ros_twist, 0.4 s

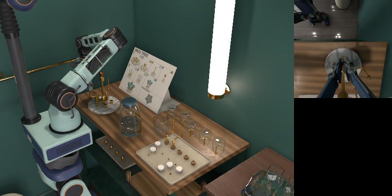R 347 401 967, 1 -1 -100, -26 97 -1, 9. Base. Camera -392 -1197 1894, 51 70 -51, 80 -59 -2

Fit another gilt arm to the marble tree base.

twist: {linear: {x: 0.000, y: 0.000, z: -0.026}, angular: {x: 0.00, y: 0.00, z: 0.00}}
gripper: {position: 0.000}
cmd_vel: {linear: {x: 0.000, y: 0.000}, angular: {z: 0.000}}
